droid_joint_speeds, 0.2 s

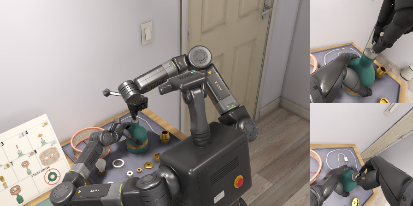R joints 145 5 -112 94 103 -98 129, 496 -25 952, 0 0 -100, 62 -79 0, 6, tips 15 32 124, 16 62 125, 7 43 70, -10 40 62, -22 40 56. L joints 81 40 -73 104 99 -36 38, 494 -31 835, -41 -71 -57, -86 50 -1, 96, tips 16 9 122, 21 -106 123, 4 -99 126, -12 -100 122, -28 -99 105. Torso joints 140. Base. Camera -534 694 1910, 63 -51 -58, -65 -76 -3

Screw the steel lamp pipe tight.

[-0.10, 0.63, 0.26, 0.69, -0.74, 0.74, -1.40, 0.93, 0.000, 0.000, 0.000, 0.000, 0.000, 0.000, 0.000, 0.001, 0.011, 0.000, 0.002, 0.006, 0.000, -0.003, 0.006, 0.00, 0.00, 0.00, 0.00, 0.00, 0.00, -0.01, 0.15, 0.000, 0.000, 0.000, 0.000, 0.000, 0.000, 0.000, 0.000, 0.000, 0.000, 0.000, 0.000, 0.000, 0.000, 0.000, 0.000, 0.000, 0.000, 0.00]
